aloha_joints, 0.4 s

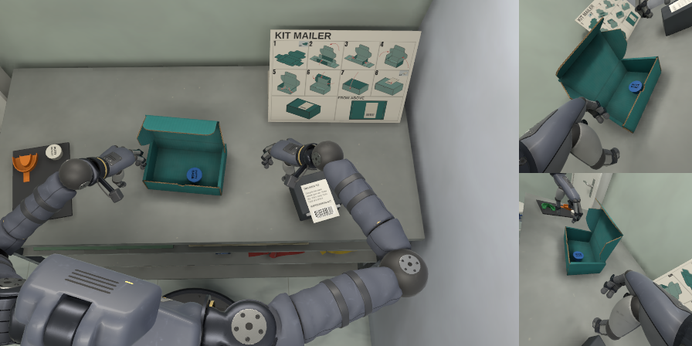R joints 76 66 -89 99 107 -48 -25, 510 -254 140, -14 11 -98, 63 77 0, 45, tips 15 17 125, 24 77 125, 7 77 125, -10 40 66, -21 39 59. L joints 24 40 -34 123 39 -78 19, 471 148 111, 0 0 -100, -86 51 0, 55, tips 15 -12 124, 24 -82 125, 6 -82 125, -10 -40 66, -21 -39 60. Torso joints 773. Base. Camera 40 -238 1314, 36 2 -93, 9 -100 1
[0.423, 0.692, -0.586, 2.153, 0.679, -1.370, 0.326, 0.57, 0.015, -0.012, 0.124, 0.024, -0.082, 0.125, 0.006, -0.082, 0.125, -0.010, -0.040, 0.066, -0.021, -0.039, 0.060, 1.326, 1.155, -1.546, 1.734, 1.869, -0.838, -0.433, 0.46, 0.015, 0.017, 0.125, 0.024, 0.077, 0.125, 0.007, 0.077, 0.125, -0.010, 0.040, 0.066, -0.021, 0.039, 0.059, 0.773, 0.000, 0.000, 0.000]

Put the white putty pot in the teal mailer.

[0.291, 0.907, -0.409, 2.089, 0.836, -1.201, 0.248, 0.57, 0.015, -0.012, 0.124, 0.024, -0.082, 0.125, 0.006, -0.082, 0.125, -0.010, -0.040, 0.066, -0.021, -0.039, 0.060, 1.326, 1.154, -1.546, 1.732, 1.868, -0.839, -0.433, 0.47, 0.015, 0.017, 0.125, 0.024, 0.077, 0.125, 0.006, 0.077, 0.125, -0.010, 0.040, 0.066, -0.021, 0.039, 0.060, 0.773, 0.000, 0.000, 0.000]
